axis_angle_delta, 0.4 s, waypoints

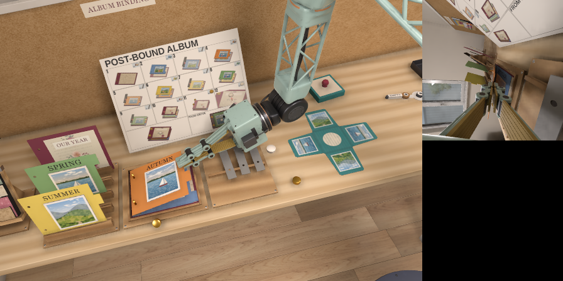R 677 -521 53, 95 18 -24, -25 -1 -97, 1. Base. Camera 634 46 778, -5 -65 -76, -98 19 -11

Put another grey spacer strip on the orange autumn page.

position: 0.0 0.0 -0.1; rotation: 0.14 0.99 0.01 0.7; gripper: 1.5
base: 0.0 0.0 0.0
